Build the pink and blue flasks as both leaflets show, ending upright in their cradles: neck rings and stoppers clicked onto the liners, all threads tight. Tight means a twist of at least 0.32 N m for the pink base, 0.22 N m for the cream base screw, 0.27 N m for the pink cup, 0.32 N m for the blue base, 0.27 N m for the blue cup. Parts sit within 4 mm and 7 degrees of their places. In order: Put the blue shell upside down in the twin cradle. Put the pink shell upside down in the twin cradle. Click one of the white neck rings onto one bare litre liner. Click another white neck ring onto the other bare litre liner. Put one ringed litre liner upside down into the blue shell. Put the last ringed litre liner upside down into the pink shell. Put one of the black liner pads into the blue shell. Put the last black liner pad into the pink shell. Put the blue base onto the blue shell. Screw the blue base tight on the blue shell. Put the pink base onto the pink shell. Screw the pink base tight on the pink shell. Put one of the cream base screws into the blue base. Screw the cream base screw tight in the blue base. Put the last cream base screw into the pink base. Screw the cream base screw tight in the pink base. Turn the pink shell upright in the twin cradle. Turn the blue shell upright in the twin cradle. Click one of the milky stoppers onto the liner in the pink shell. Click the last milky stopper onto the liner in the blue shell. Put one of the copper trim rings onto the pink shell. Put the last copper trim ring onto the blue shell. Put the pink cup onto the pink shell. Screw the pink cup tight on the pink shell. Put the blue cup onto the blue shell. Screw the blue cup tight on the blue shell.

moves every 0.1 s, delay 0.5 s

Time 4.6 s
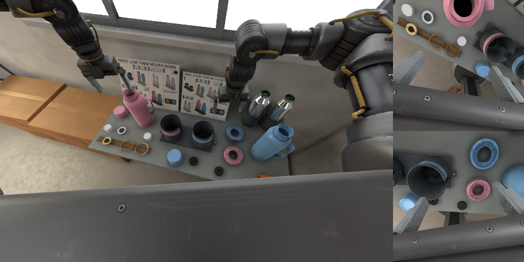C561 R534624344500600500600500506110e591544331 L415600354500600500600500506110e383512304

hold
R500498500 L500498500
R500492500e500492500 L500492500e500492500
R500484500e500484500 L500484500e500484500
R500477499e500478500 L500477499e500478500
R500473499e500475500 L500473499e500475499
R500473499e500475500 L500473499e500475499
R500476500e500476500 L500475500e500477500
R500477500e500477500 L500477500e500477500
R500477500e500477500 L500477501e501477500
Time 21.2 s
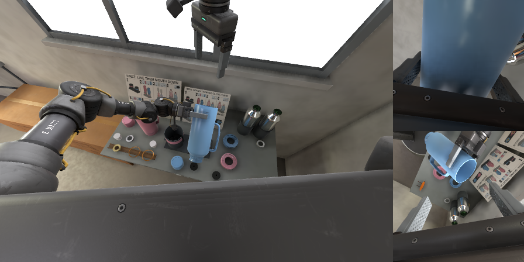C561 R508564338500600500447500585100e564484308 L512625338597500476517569570105e407581319

L500533499509500497500
L500537500503500499500
L501533500
L500526500
L501520500
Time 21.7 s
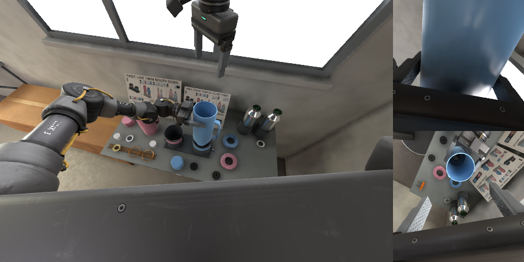C561 R508563338500600500447500585100e564484308 L512627338597500475525508597105e408583319

L500518499
L500511499
hold
hold
hold
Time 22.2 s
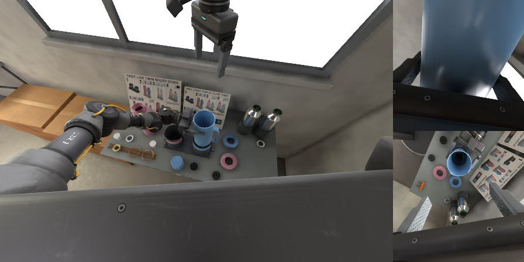C561 R508563338500600500447500585100e564484308 L512644338597499475525500597105e415598314

hold
hold
hold
L500499500
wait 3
L500507499
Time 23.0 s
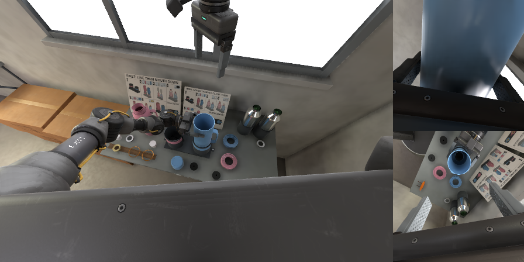C561 R508563338500600500447500585100e564484308 L512649338597500476524500597105e417602312

L500515499
L500520499
L500520500
L501517500
L501513500500500500510
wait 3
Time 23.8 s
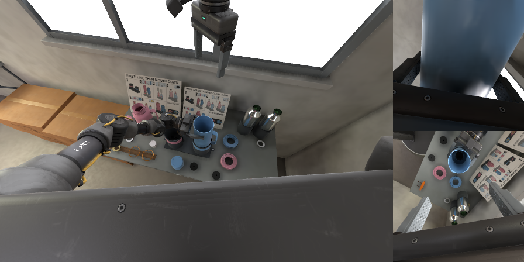C561 R508563338500600500447500585100e564484308 L512655338597500475525500597105e420607309

hold
hold
hold
R496500499502494501510 L489500502
R491500498504487502500 L477500505
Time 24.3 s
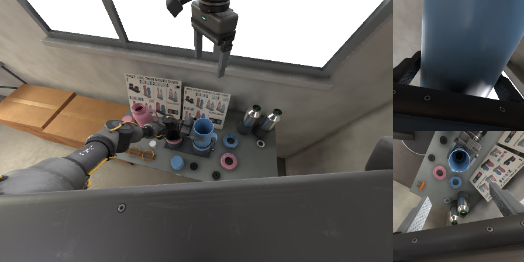C561 R508563338500600500447500585100e563484308 L512659338597500475525500597110e425612306

R484499496507477503500 L465500509
R478499494510468504500 L459499510500500501490
R472499493513460504500 L455493510502500509500
R470499492516457503500e497491491 L455486510504500517500
R469501492516458503500e497492492 L458480510505499524500e450411535
R471503492515463504500 L461478508505499529500e458399530
R473512492510476512500 L460475508506499533500e469393522
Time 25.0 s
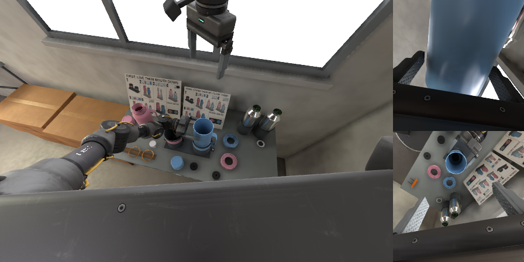C561 R504563338497600505433495574110e563483307 L504659340597500476524500597110e420612305

R476527492500497525500 L456472508507500537500e480395512
R481538494490514535500 L451471509507500540500e487403502
R486541497483524539500 L447473510508500542500e495415496
R488540498480528538500 L443482511508500542500e503437495
R487540497479530539500 L436490512508499542500e508456497
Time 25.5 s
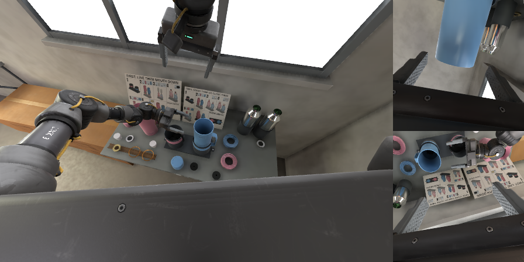C561 R490564334482596523403479509110e562480304 L483652345593530478523502597100e399581317

R488538497480528537500 L434498511507499538500e510476500
R490535499481526534500 L438501511507499533500e510488502
R492533501482524532500e524605509 L445501511506499528500e506497502
R494529502484522529500 L453500509504500518500e496504499
R496527502485520526500 L458500508502500510500e487510496
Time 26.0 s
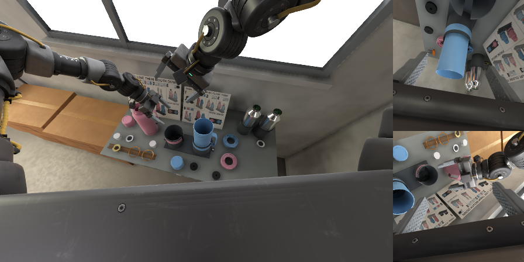C561 R479581331438576521431435532110e579506323 L457639350553584488519502598100e392537317

R496526501486519525500 L460500507501500505500e479513492
R496526501487519524500 L462500506e480514492
R497527501487519524500 L462500506e478514490
R498527502487519525500 L464500506e481515491
R499531503485522528500 L466500506e485510492
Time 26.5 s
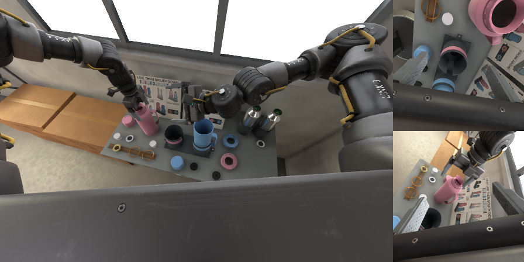C561 R473598331415540536497430571110e592556331 L428639356505600499516500599100e393531317

R499534503484524530500 L470501505
R500531501486522527500 L481500503
R500525500489517522500
R501515500494511513500
R502507500497505506500
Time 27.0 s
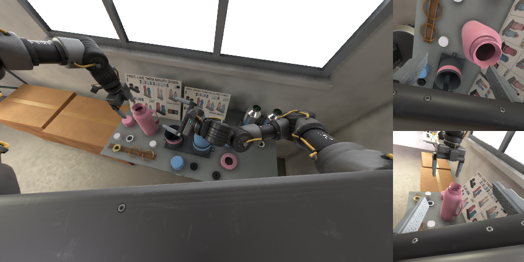C561 R471611332419515556546458578110e590610310 L408639360501600500516500599100e382538313

hold
hold
hold
hold
R499500500
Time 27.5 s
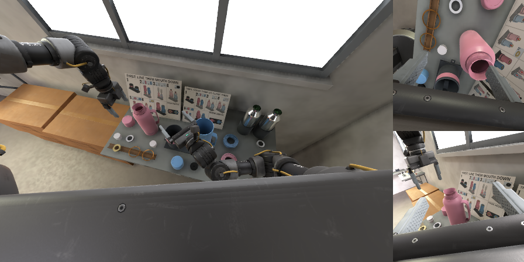C560 R471624333437500578578499563110e575635284 L400639361501600500516500599100e380539311

R499500501 L500499500
hold
hold
hold
hold
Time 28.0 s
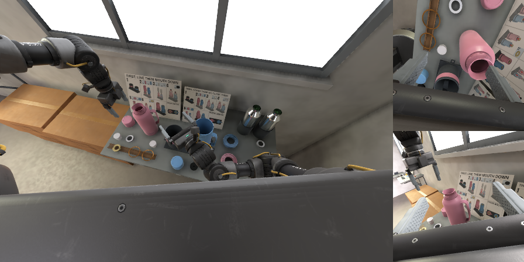C561 R471624332438500579579500562110e575636283 L400639361501600500516500599100e380539311

B500500497
B500500490
B500500482
B500500473
L502500501 B500500466
B500500459
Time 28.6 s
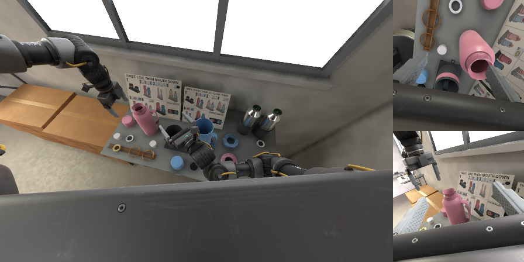C561 R471624333438500579579500562110e574636283 L400639361501600500516500599100e380539311

B500500452
R501500500 L501500500 B500500446
B500500438
B500500433
L502499500 B500500429
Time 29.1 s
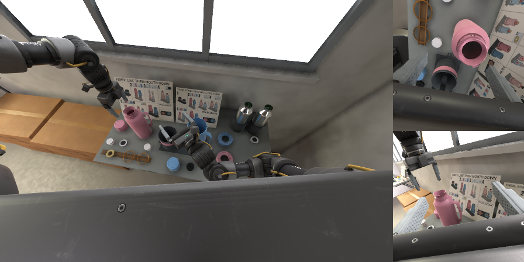C561 R471624333438500579579500562110e573636284 L400639361501600500516500599100e378539309

B500500425
R501499499 L501499500 B500500421
B500500416
R501500500 B500500414
B500500413
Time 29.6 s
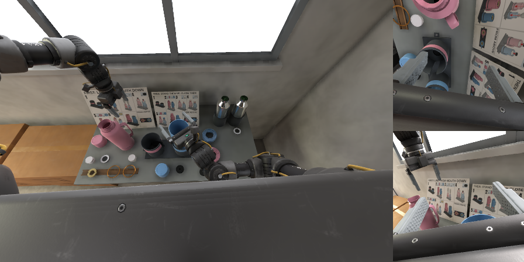C561 R471624333438500579579500562110e573636285 L400639361501600500516500599100e378539308

R501500500 B500500411
B500500411
B500500413
B500500413
B500500416
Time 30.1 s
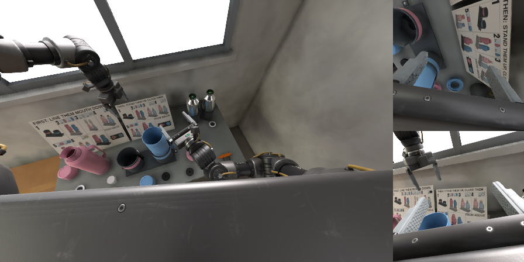C561 R471624333438500579579500562110e573636285 L401639361501600500516500599100e377539307

B500500418
B500500421
B500500426
B500500430
B500500436
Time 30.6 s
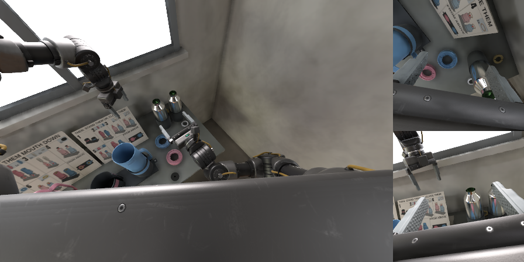C561 R471624333438500579579500562110e573636285 L400639361501600500516500599100e377539307

B500500442
L499500499 B500500448
R499500499 B500500455
B500500462
L499500499 B500500469
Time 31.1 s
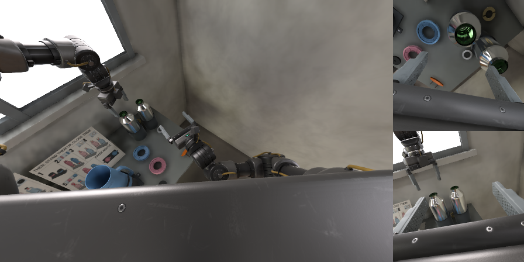C561 R471624333438500579579500562110e573636284 L400639361500600500516500599100e378539308

R499499500 B500500477
B500500485
R498500500 L498500499 B500500493
R499500499 B493500498
B480500500
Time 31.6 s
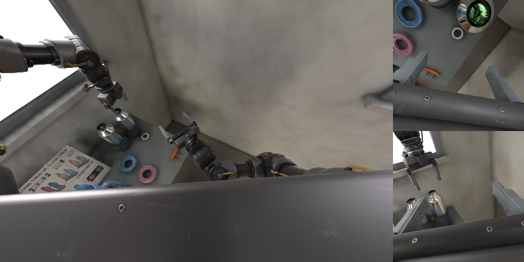C561 R471624333438500579579500562110e574636283 L400639361500600500516500599100e379539310

B465500501
B452500502
R501497493 B445500502
L501497496 B443500501
B448500501
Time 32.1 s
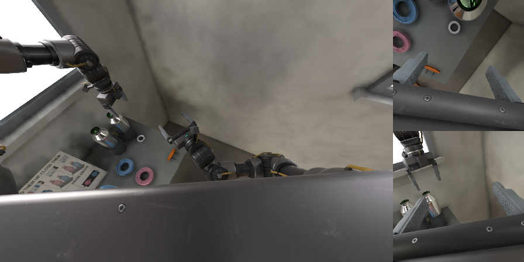C561 R471624332438500579579501562110e574636282 L400640360500600500516500599100e380539310

B457500501
B474500500
B489500501
B498500506
B501500514
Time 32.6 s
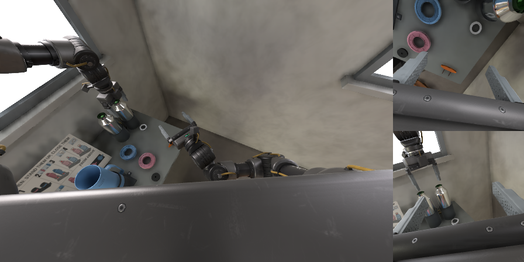C560 R471624333438500579579500562110e574636287 L400639362500600500516500599100e379539315

B501500524
L498499497 B501500533
R498498496 B500500542
B500500550
B500500558
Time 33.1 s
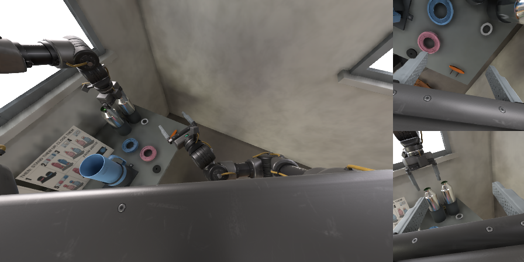C561 R471624333438500579579501562110e574636282 L400639361500600500516500599100e380539311

L500500501 B500500564
R499500500 L499500500 B500500571
B500500576
B500500579
B500500582
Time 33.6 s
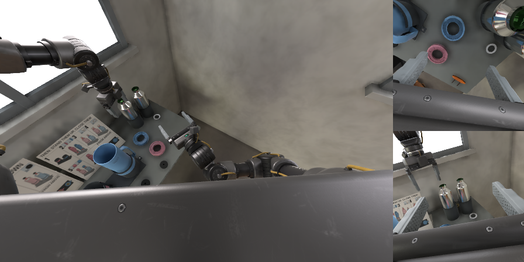C560 R471624333438500579579500562110e575636281 L400639361500600500516500599100e381539313

B500500585
R501500500500499500500 B500500585
L500500499 B500500585
B500500585
B500500584
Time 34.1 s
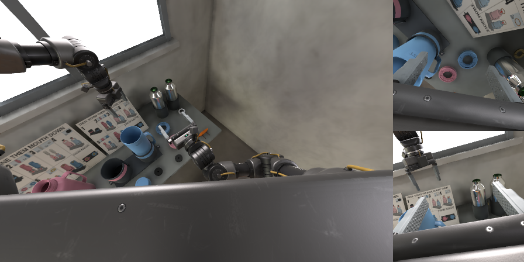C561 R470624332438500579579500562110e576636280 L399639361501600500516500599100e382539314

B500500581
B500500576
L501499500 B500500570
B500500565
B500500559
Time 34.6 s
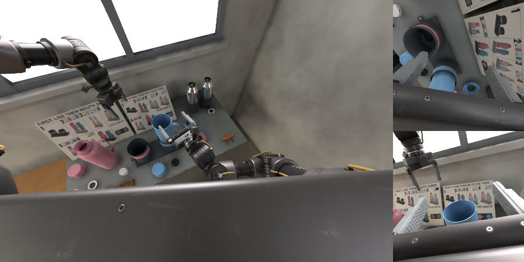C561 R470624332438500578578500562110e576636280 L399639361501600500516500599100e382539314

B500500552
L501500500 B500500542
R501500500 B500500535
R502500500500501500500 L502499501 B500500525
L502499501 B500500516
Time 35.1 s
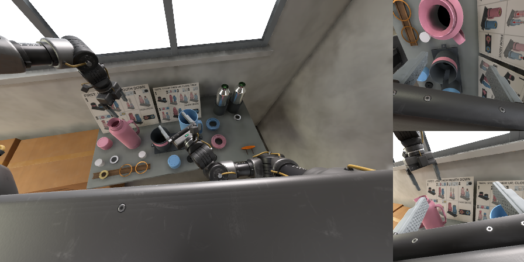C561 R470624332438500578578500562110e576636281 L399639361501600500516500599100e381539313

R502500500 L502499501
hold
hold
hold
hold
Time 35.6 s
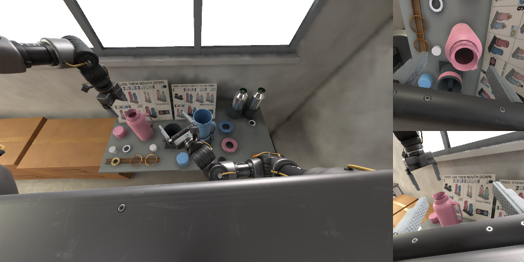C561 R471624332438500579579500562110e575636282 L400639361501600500516500599100e380539311

hold
R505501500500501500500 L503503502500498500500
R510502501500502500500 L506508504500497500500
R512504502500503500500 L511514507500495500500
R512503502 L514517509500493501500
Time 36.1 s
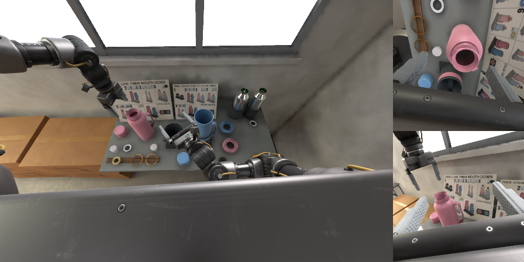C561 R471624332438500579579500562110e574636282 L400639361501600500516500599100e379539311

R507502501500502500500 L512515509500493501500
R503500500500501500500 L509511507500495500500
L505505503
hold
L500500500
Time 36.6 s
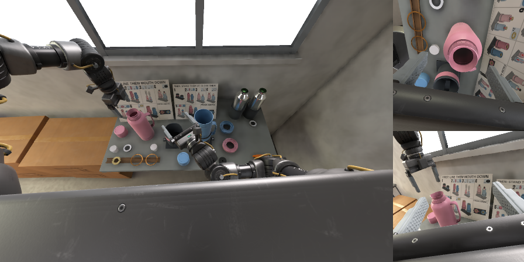C560 R474625333441500580580500559110e576636281 L403643363500600500510500599100e382542313

R500500500
hold
hold
hold
L501507500
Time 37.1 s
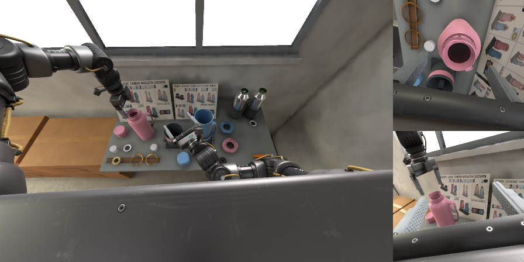C561 R476625333441500581581500559110e577637280 L406647365500600500504500600100e386546316

L502516500
L502523500
L500524500
L500524500
L500521500
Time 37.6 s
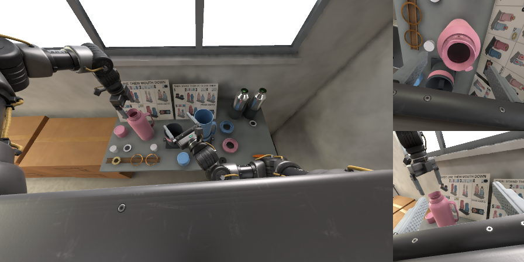C561 R476625333441500581581500559110e577637280 L406647366500600500504500600100e386546316

L500513500
L500504500
hold
L500500499500499500460
L500500500500499500460
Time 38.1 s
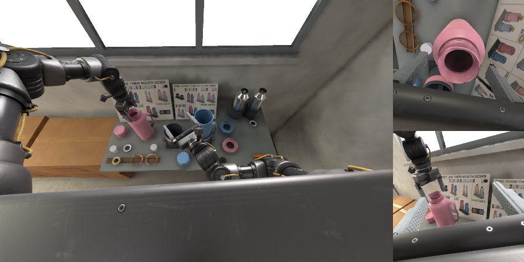C561 R476625333441500581581500559110e577637280 L407659365500600500505500600100e389553317

L500500500500500500460
L500500500500500500460
L500499500500500500460
L500499500500500500490
L500499500500500500490
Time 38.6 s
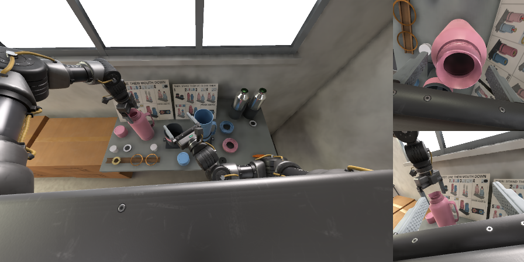C561 R476625333441500581581500559110e577637280 L406661366500600500504500600092e389556318

L500499500500500500490
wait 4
R507500500 L500491499
R515500500 L500480499500497500500
R527500500 L501466500501487500500
R534500500e534491501 L503457500501476500500
R531499500e532490502 L507453499500464500500
R522499501 L513453498499455500500
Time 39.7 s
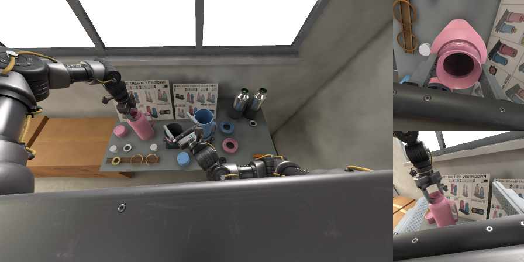C561 R476625333441500581581500559110e577637280 L406661366500600500504500600069e390556317

R511500501 L522456497500451500500
L529459496500450500500e506478501
L533461495500450500500e513471503
L534460494500450500500e517465503
L535459494500450500500e518464501
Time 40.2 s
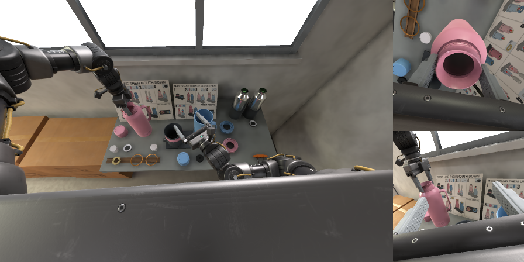C561 R488625333441500581581500559110e590633280 L407644366500600500473500596069e385546315

L535459494500450499500e519467501
L533461494500450500500e521468500
L533460495500450500500e523467499
L533461495500450500500e525467498
L534460495500450500500e526468496
